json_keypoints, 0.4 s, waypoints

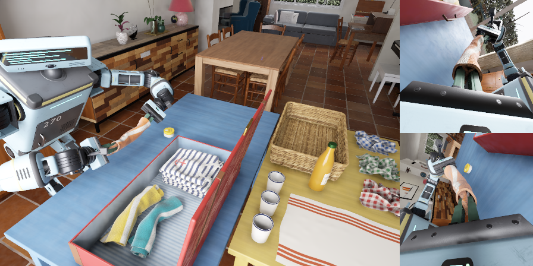R 513 -84 133, -2 94 -34, 65 -25 -72, 8. L 515 113 134, -1 -94 -33, -66 -24 71, 9. Base. Camera 1163 -676 740, -35 77 -54, 90 43 4
{"right": {"points": [515.3, -196.9, 173.7, 504.0, -80.5, 143.2, 522.5, -87.5, 122.9]}, "left": {"points": [515.5, 226.4, 173.8, 505.0, 109.6, 144.6, 524.3, 116.7, 123.9]}, "base": [0.0, 0.0, 0.000]}

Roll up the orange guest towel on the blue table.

{"right": {"points": [522.8, -196.6, 171.1, 515.9, -80.2, 140.2, 526.5, -87.6, 119.7]}, "left": {"points": [522.6, 225.7, 172.7, 516.2, 109.1, 142.4, 527.6, 116.7, 121.2]}, "base": [0.0, -0.1, 0.000]}
